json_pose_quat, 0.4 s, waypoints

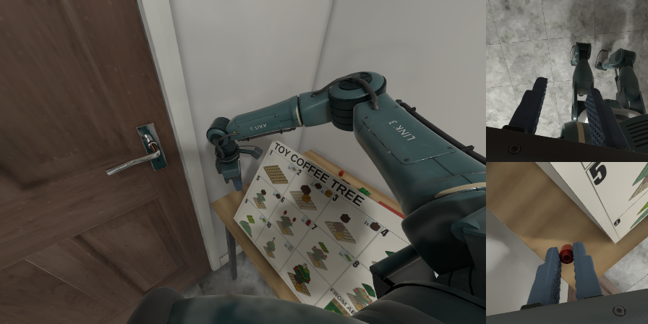R 504 -173 97, -6 -20 -98, -95 30 0, 15. L 285 269 500, 0 -1 -100, -7 -100 1, 42. Base. Camera 108 -31 554, 71 -28 -65, -37 -93 0
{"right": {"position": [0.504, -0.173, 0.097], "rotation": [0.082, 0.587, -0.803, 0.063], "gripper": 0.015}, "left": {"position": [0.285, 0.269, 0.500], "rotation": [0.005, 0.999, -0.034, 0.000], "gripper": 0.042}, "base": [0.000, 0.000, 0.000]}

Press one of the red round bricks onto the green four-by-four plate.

{"right": {"position": [0.499, -0.207, 0.262], "rotation": [0.081, 0.579, -0.809, 0.062], "gripper": 0.000}}
